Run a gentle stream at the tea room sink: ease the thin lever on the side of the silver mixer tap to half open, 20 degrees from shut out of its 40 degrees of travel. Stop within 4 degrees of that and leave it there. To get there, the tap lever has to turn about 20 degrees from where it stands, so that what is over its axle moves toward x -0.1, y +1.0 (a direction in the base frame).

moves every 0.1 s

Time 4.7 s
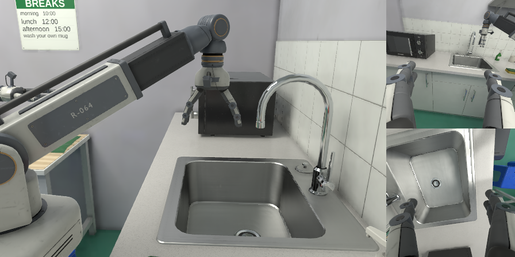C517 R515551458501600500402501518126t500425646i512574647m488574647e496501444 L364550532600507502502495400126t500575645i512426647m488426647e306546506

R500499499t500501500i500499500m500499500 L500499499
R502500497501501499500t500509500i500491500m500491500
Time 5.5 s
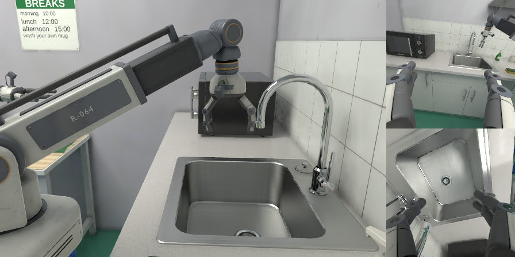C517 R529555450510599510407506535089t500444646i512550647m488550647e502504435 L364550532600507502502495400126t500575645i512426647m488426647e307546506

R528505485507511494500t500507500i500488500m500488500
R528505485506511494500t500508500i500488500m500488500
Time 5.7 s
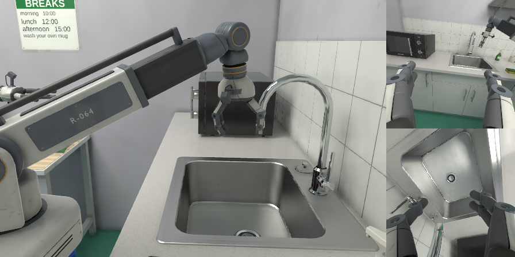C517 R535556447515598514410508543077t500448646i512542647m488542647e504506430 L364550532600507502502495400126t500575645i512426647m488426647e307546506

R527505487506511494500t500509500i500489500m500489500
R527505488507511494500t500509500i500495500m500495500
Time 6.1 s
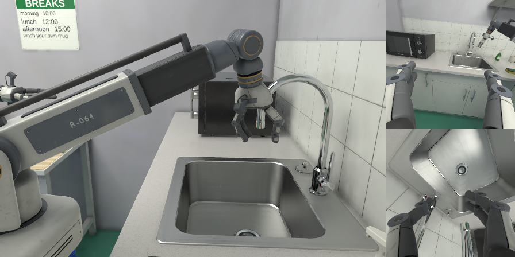C517 R548558443526594520419509558059t500459646i512535647m488535647e509509423 L364550532600507502502495400126t500575645i512426647m488426647e307546506

R528505491506510494500t500503500i500496500m500496500
R528504492507510494500t500513498i500488498m500488498
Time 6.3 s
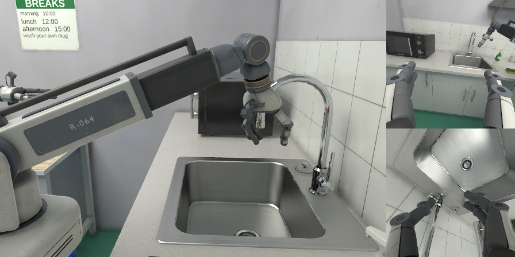C517 R554560441531592523424510565053t500462646i512532647m488532647e512511420 L364550532600507502502495400126t500575645i512426647m488426647e307546506

R528504494507511494500t500504500i500497500m500497500
R528505495506511495500i500503500m500503500
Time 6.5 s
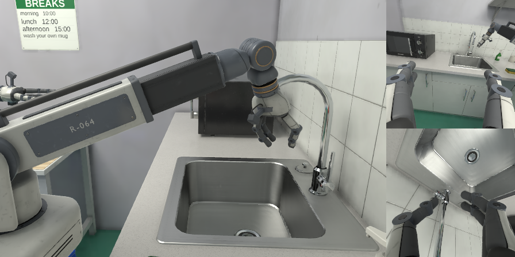C517 R561561440537590524430509571043t500467645i512528646m488528646e515513418 L364550532600507502502495400126t500575645i512426647m488426647e307546506

R528504497506511495500
R529504498507511494500
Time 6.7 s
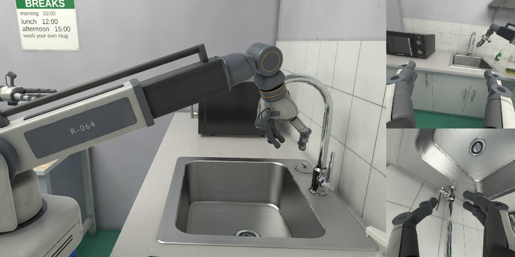C517 R567562440542587525437508577049t500466646i512532646m488532646e518515418 L364550532600507502502495400126t500575645i512426647m488426647e307546506

R529504499507511494500t500499500
R528504501506511494500
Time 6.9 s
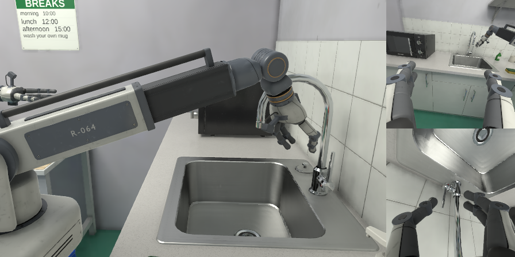C517 R574563440547584526443506582050t500466646i512533646m488533646e521518417 L364550532600507502502495400126t500575645i512426647m488426647e307546506

R528504503506511494500
R527504504506510494500
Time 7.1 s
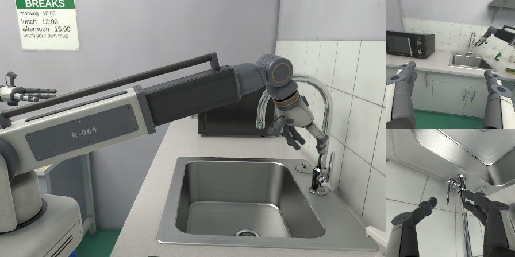C517 R580564441553581526451505587050t500465646i512533646m488533646e524520418 L364550532600507502502495400126t500575645i512426647m488426647e307546506

R526504505506509495500
R522503506505508495500
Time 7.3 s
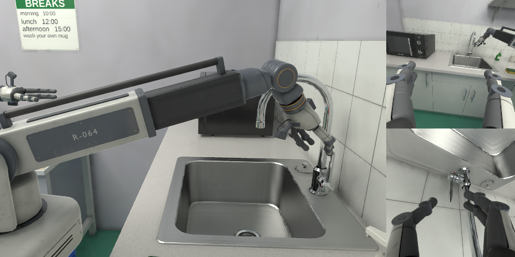C517 R586565442557578526456502590050t500465646i512533646m488533646e527523419 L364550532600507502502495400126t500575645i512426647m488426647e307546506

R519502505504507496500
R513501504503506497500
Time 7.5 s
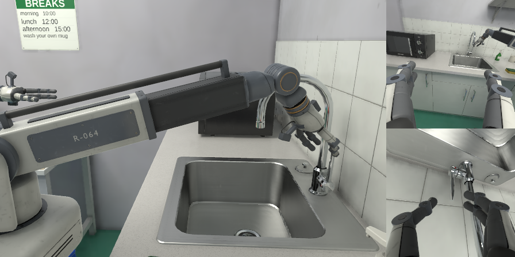C517 R590566444560576525461501592050t500465646i512533646m488533646e529524421 L364550532600507502502495400126t500575645i512426647m488426647e307546506

R508500503502504498500
R504499501
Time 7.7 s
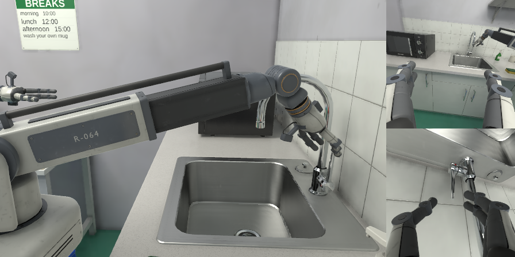C517 R592566444562575524463500593050t500465646i512533646m488533646e530525422 L364550532600507502502495400126t500575645i512426647m488426647e307546506

R501499500
hold
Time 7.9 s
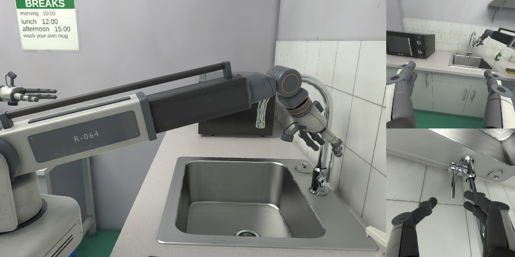C517 R592566444562575524463500593050t500465646i512533646m488533646e530525422 L364550532600507502502495400126t500575645i512426647m488426647e307546506

R499499500501500500500
hold
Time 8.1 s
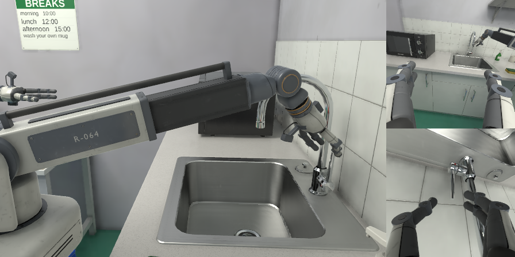C517 R592566444562575525463500593050t500465646i512533646m488533646e530526422 L364550532600507502502495400126t500575645i512426647m488426647e307546506

Rt500501500
R500499499t500509500i500491500m500491500
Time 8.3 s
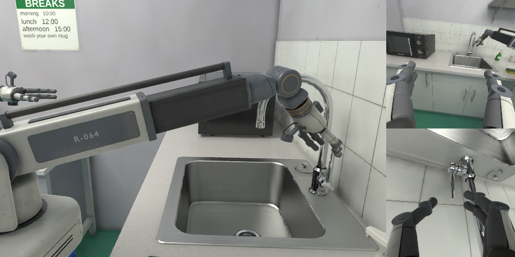C517 R592566444562575525463499593049t500466646i512533646m488533646e530526422 L364550532600507502502495400126t500575645i512426647m488426647e307546506

R502501500t500512500i500489500m500489500
R503504501t500512500i500489500m500489500
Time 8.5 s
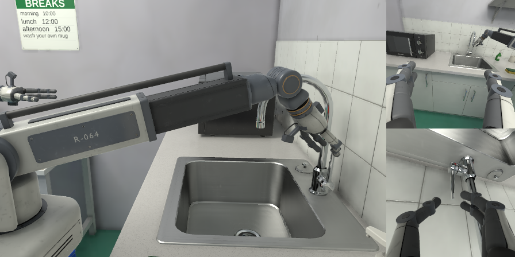C517 R593567445562575525463500593033t500475646i512525646m488525646e531526422 L364550532600507502502495400126t500575645i512426647m488426647e307546506

R504505502t500508500i500493501m500493501
R504505503t500509498i500494499m500494499
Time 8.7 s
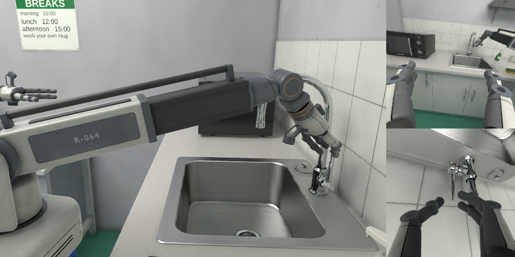C517 R594568445562574525463500593024t500480646i512521647m488521647e532527422 L364550532600507502502495400126t500575645i512426647m488426647e307546506

R504506503t500504500i500497500m500497500
R505506502t500507498i500495498m500495498
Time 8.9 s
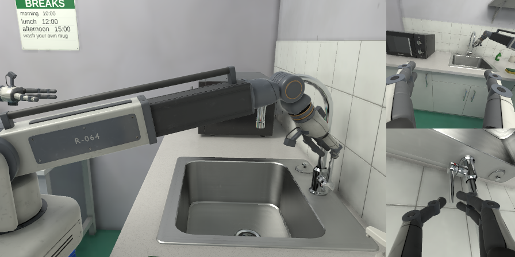C517 R595570446562575525463500593018t500483645i512518646m488518646e533528423 L364550532600507502502495400126t500575645i512426647m488426647e307546506

R505505502t500516493i500486495m500486495
R504505502t500503499i500498499m500498499
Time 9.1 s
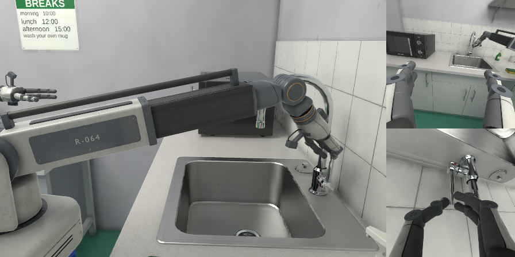C517 R596571447562575525463499593003t500492641i512511644m488513644e534530424 L364550532600507502502495400126t500575645i512426647m488426647e307546506

R504505502t500508497i500493498m500493498
R505506502t500512494i500491497m500488496
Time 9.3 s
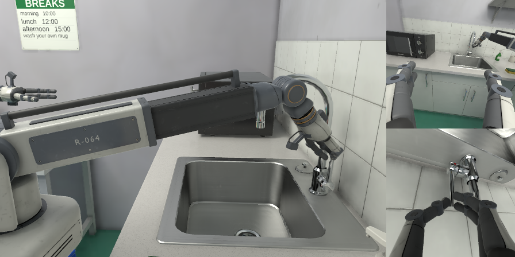C517 R597572447562574525463500593002t500492641i512510643m488513644e535531424 L364550531600507502502495400126t500575645i512426647m488426647e307546506

R505506502t500521488i500484493m500481492
R505506503t500518490
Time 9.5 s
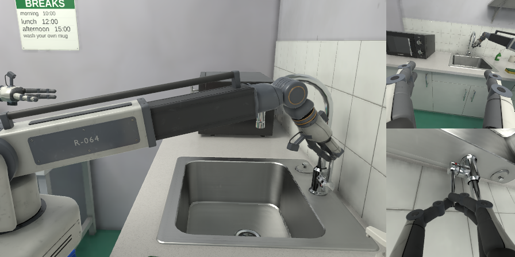C517 R597573446562574525463500593000t500495640i512502640m488514644e535531424 L363550531600507502502495400126t500575645i512426647m488426647e307546506

R506507504t500518490i500491496m500479491
R506507504t500517491m500478491
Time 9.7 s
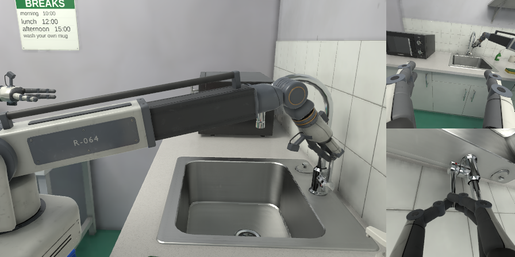C517 R597573446562574525463500593000t500495640i512502640m488514644e536532424 L363550531600507502502495400126t500575645i512426647m488426647e307546506

R507508505t500518490m500479492
hold
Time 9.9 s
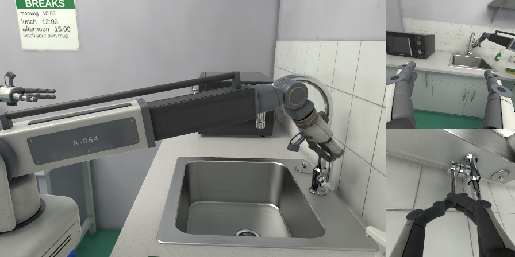C517 R597573446562574525463500593000t500496639i512502640m488514645e536532424 L363550531600507502502495400126t500575645i512426647m488426647e307546506

hold
hold
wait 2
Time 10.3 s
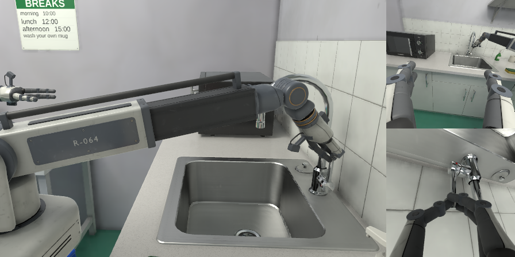C517 R597573446562574525463500593000t500496639i512502641m488514645e536532424 L363550531600507502502495400126t500575645i512426647m488426647e307546506

R504507506499500498500
R501507506499500496500
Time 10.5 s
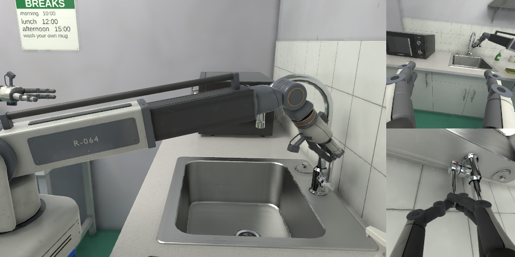C517 R597573446565572524463501593000t500496639i512502641m488514645e535532424 L363550531600507502502495400126t500575645i512426647m488426647e307546506

R498508506500500493500
R495508506500500491500
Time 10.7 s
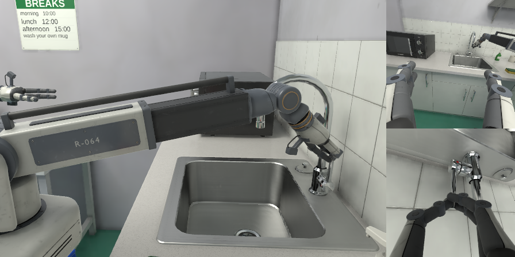C517 R597573447569568525464503593000t500496640i512502640m488513645e532534424 L363550531600507502502495400126t500575645i512426647m488426647e307546506

R493508506499500491500
R491508506499500491500
